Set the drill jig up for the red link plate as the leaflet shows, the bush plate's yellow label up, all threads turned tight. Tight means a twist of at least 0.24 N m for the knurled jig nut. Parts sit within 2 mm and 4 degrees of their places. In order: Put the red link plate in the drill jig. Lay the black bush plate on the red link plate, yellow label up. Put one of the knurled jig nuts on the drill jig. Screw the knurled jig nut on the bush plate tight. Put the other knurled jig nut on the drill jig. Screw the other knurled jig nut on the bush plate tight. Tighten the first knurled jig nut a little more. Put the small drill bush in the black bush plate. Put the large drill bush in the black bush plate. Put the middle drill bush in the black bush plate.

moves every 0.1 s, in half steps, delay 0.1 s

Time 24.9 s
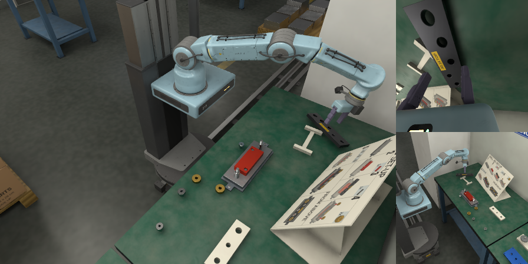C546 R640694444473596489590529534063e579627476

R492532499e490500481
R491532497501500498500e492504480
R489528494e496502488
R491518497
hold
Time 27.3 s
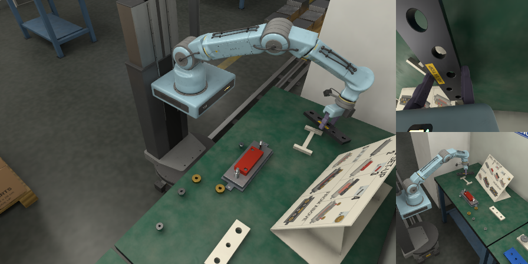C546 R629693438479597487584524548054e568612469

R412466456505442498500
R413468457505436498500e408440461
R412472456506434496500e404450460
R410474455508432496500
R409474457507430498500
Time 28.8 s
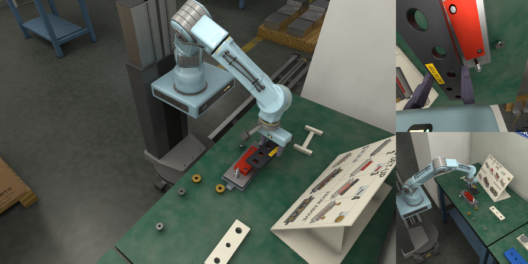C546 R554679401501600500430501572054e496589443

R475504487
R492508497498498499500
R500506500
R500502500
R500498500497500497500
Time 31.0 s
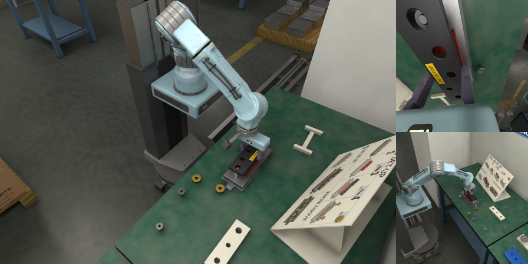C546 R540687404501600500423501564054e486589443

R500518500
R500516500
R503514499
R503498499499498497500
hold
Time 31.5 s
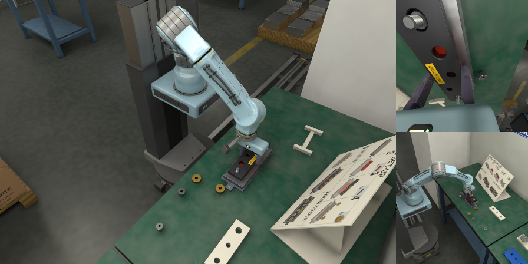C546 R540692404501600500423501564054e486591441

hold
R503502499500498500510
hold
hold
hold
R503498499
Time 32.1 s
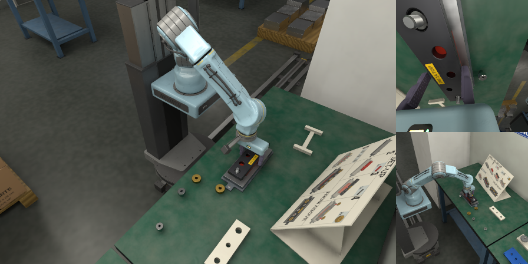C546 R540692404501600500423500564064e487592441

R502488501
R498476499500500500481
R488470492500502500500
R476472479500506500500
R460480458500510500500
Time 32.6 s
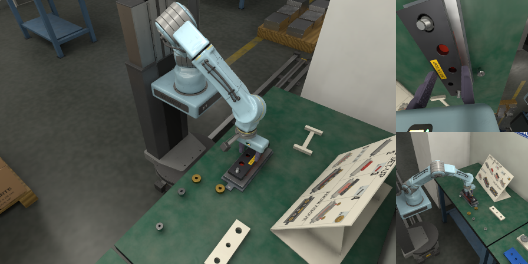C546 R537687402501600500424501565045e485589443

R444486442500516500500
R433496432500520500500e464520487
R432504429500522500500e466528482
R435516432500522500500e472534477
R445526440500518500500
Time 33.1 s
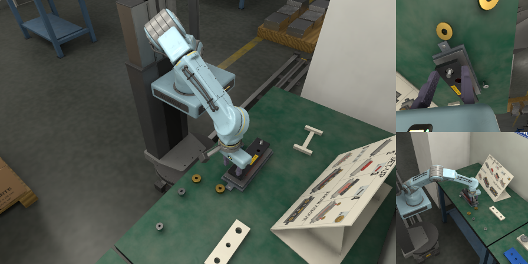C546 R520687384501600500438501578045e476595439

R463532459500512500500
R480530478
R492520493500502500500
hold
R500502500
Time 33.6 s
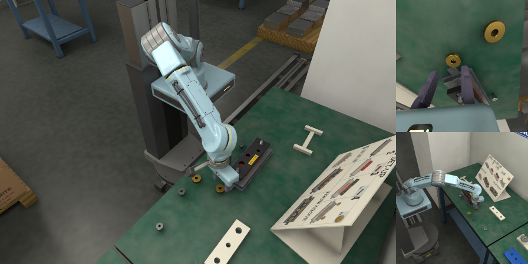C546 R515693378501600500442500582045e474601436

hold
hold
R501512498
R501524496
R501532498
R500532500
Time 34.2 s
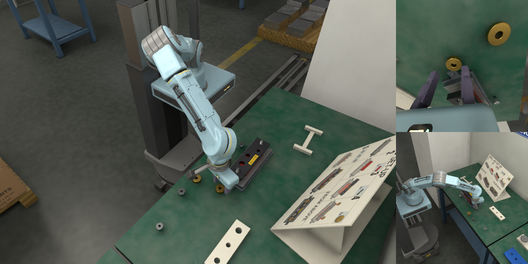C546 R515697377501600500442500582045e475603434

R501528498
R503520497
R503510497
hold
hold
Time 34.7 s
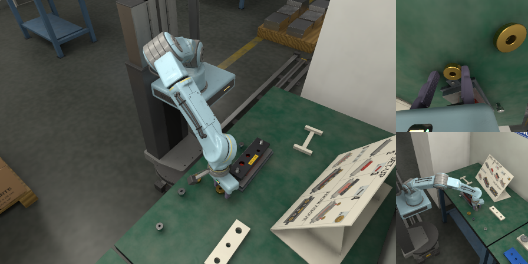C546 R515702377501600500442500582045e475606432

R500500500500500500460
R500500500500500500460
R500500500500500500460
R500500500500500500463
hold
hold
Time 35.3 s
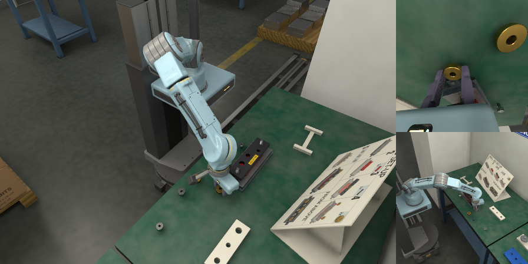C546 R516702377501600500442500582031e475606432

hold
hold
R500478500500496500500
R501454503500488500500
R512428513500474500500
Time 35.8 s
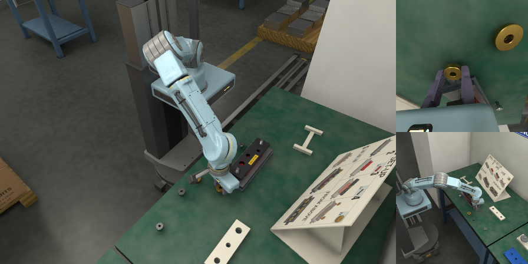C546 R516699377501600500440500580031e475605433

R526414524500460500500
R542416538500446500500e503452533
R557426550500436500500e506458530
R568442560500430500500
R573458568502428501500
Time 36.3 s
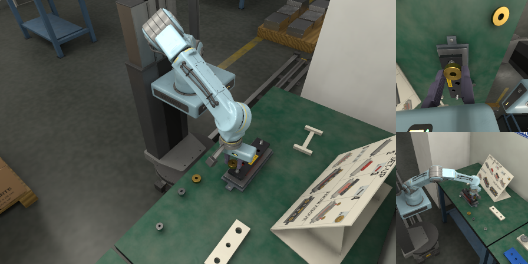C546 R528676389501600500407501537031e477591442

R577474572502428501500
R578486572500430500500
R578498572500436500500
R577510572503444499500e532504494
R559526555503458499500e526516486
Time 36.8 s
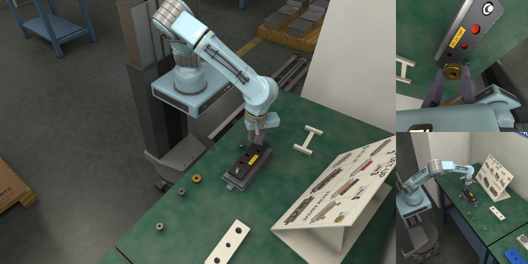C546 R547673407500600500402500480031e484586445

R538536537500472500500e521518482
R521530518e514514486
R506522506e505510491
R500512500501500498500e499506496
R500506500
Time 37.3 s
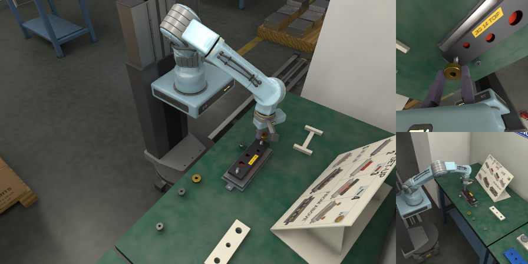C546 R555681414500600501407500463031e489590442

R500504500
hold
R500502500
hold
hold
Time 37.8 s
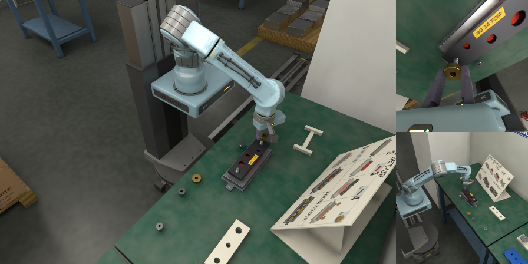C546 R555682414500600501407501463031e489591441

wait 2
R497510501
R495522502
R495528502
R497524501
R500512500
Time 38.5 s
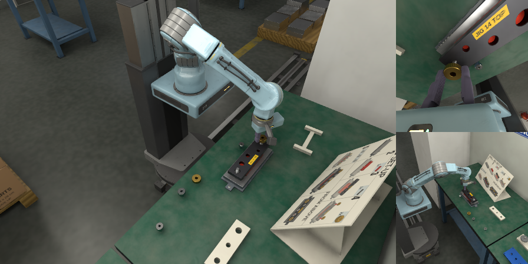C546 R554686414500600501407501463031e489593440

hold
hold
R498504506500542500500e534470525
R498504512500586500500e563446550
R500502513499602502500e556456545
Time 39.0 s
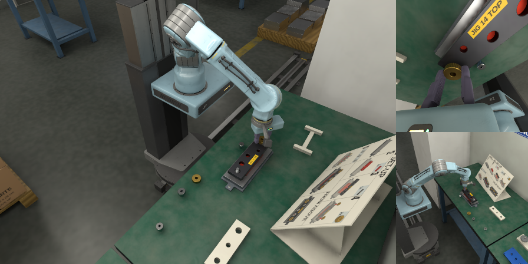C546 R554687415501600501400501493031e496587445

R502500511499602502500e540472531
R505500510499604502500e536478525
R507500509499606502500
R508500507499608502500
R511498506499610502500
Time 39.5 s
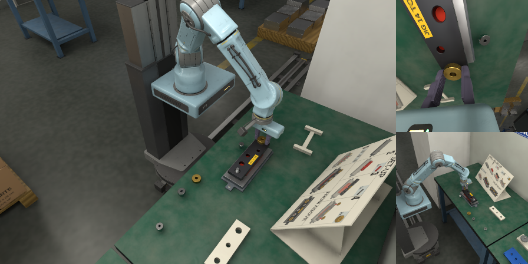C546 R555687418501600500432501574031e504582451

R512498502499612502500
R513498500499612502500
R512498496499610502500
R511498493499612502500
R510498491497612501500
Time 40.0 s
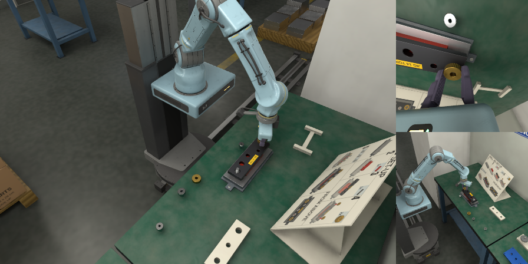C546 R560687419501600500540500591031e517579458

R508498490497614501500
R505498487499612502500
R503498486499612502500
R499498485497612501500
R496498486499614502500e531504513
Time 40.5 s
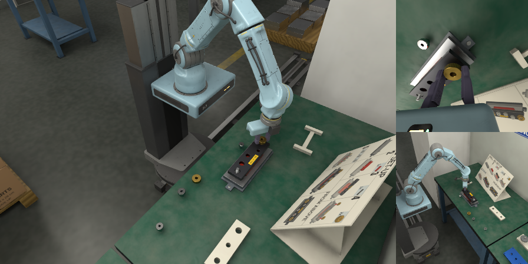C546 R562687416500600500598500519031e526579462

R494498487499612502500e528506512
R491498488499612502500
R489498490499612502500
R486498491499610502500
R485498495501610503500
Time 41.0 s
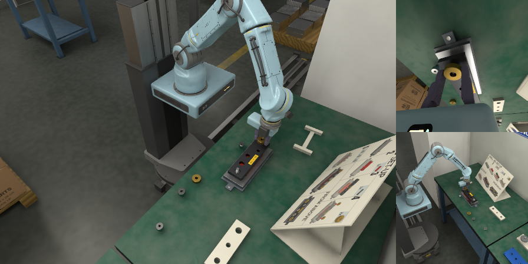C546 R560687412500600500555500417031e536581467

R484498497499612502500
R485498499499612502500
R484498503500612500500
R485496505500610500500
R487496506500610500500e529508521
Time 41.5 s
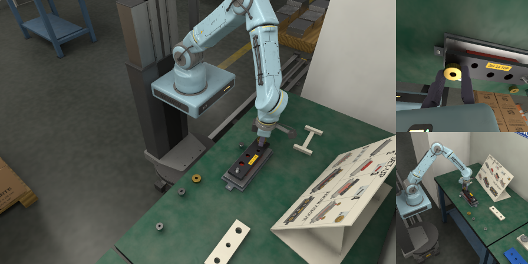C546 R556687412500600501463501407031e543583471

R492496506500586500510e522506516
R497496503500542500500e511502510
hold
hold
R501502496500474500500
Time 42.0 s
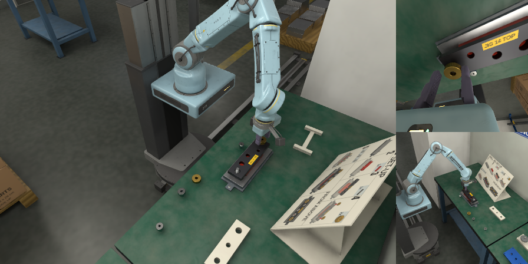C546 R555687413500600501423501436041e548584475

R504502489500430500500
R507500486500400500500
R513500492502392501500
R518500498502390501500
R520500498500390500500
